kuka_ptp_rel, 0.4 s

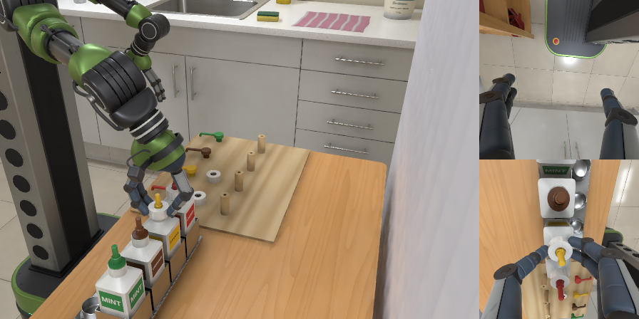R joints 29 13 72 24 -57 138, 535 -441 915, -8 1 -100, -99 -8 8, 28, tips 0 -23 145, 12 21 146, -12 23 147. L joints 1 -33 96 0 -103 -1, 122 222 820, 0 0 -100, -100 0 0, 126, tips 0 75 145, 12 -74 147, -12 -74 147. Torso joints 825. Base. Camera 871 -1015 1394, -27 82 -50, 95 31 1

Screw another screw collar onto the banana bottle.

R: PTP_REL {A1 -0.31, A2 -0.41, A3 0.52, A4 -2.65, A5 1.46, A6 5.46}
R: GRIP(13.0)
